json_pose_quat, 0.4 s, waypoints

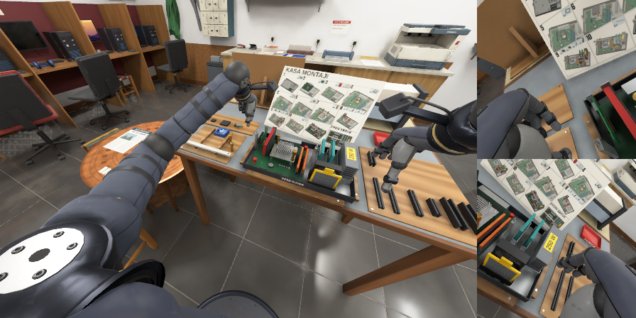R 499 -151 996, 0 0 -100, 100 0 0, 96, tips 15 -12 123, 21 106 124, 4 106 125, -13 107 122, -28 104 102. L 669 250 936, 1 -1 -100, -99 -12 -1, 14, tips 15 -27 124, 15 -67 126, 6 -43 74, -10 -40 66, -21 -39 60. Base. Camera 125 36 1262, 66 32 -68, 44 -90 0
{"right": {"position": [0.499, -0.151, 0.996], "rotation": [0.000, 0.707, 0.707, 0.000], "gripper": 0.096, "thumb": [0.015, -0.012, 0.123], "index": [0.021, 0.106, 0.124], "middle": [0.004, 0.106, 0.125], "ring": [-0.013, 0.107, 0.122], "little": [-0.028, 0.104, 0.102]}, "left": {"position": [0.669, 0.250, 0.936], "rotation": [0.000, -0.750, 0.661, -0.005], "gripper": 0.014, "thumb": [0.015, -0.027, 0.124], "index": [0.015, -0.067, 0.126], "middle": [0.006, -0.043, 0.074], "ring": [-0.010, -0.040, 0.066], "little": [-0.021, -0.039, 0.060]}, "base": [0.000, 0.000, 0.000]}

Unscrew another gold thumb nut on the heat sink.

{"left": {"position": [0.690, 0.153, 0.928], "rotation": [0.000, -0.789, 0.614, -0.003], "index": [0.015, -0.067, 0.125], "ring": [-0.010, -0.041, 0.065], "little": [-0.022, -0.039, 0.059]}}
